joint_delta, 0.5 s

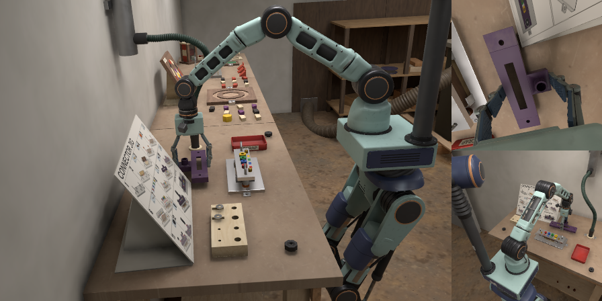R joints 6 51 -1 78 1 51 -101, 623 -67 901, 1 0 -100, 100 6 1, 99. Torso joints 398. Base. Camera 515 1208 1503, -1 -92 -40, -100 3 -5

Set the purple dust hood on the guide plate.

R472326481701511477519490 B500500500
